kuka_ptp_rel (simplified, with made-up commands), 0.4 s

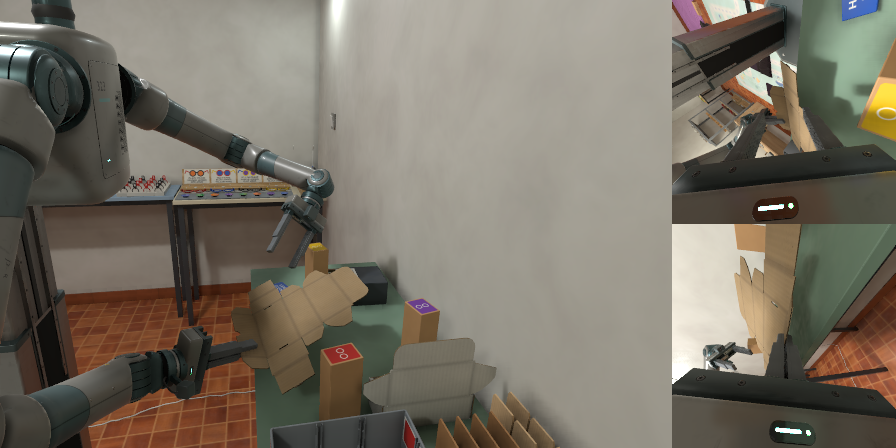R joints -3 45 -71 112 -87 -38 27, 377 -83 66, 81 54 -23, -25 -3 -97, 2. L joints 55 44 -75 91 115 -80 -33, 474 164 176, -50 -58 -64, 74 10 -67, 70. Torso joints 884. Base. Camera 381 -886 619, 21 93 -31, 98 -21 3

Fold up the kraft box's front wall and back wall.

R: PTP_REL {A1 2.65, A2 -4.87, A3 -4.73, A4 -14.60, A5 -22.13, A6 -14.71, A7 14.39}
R: GRIP(0.2)
L: PTP_REL {A1 -0.05, A2 0.06, A3 0.02, A4 0.09, A5 -0.02, A6 0.03, A7 0.01}
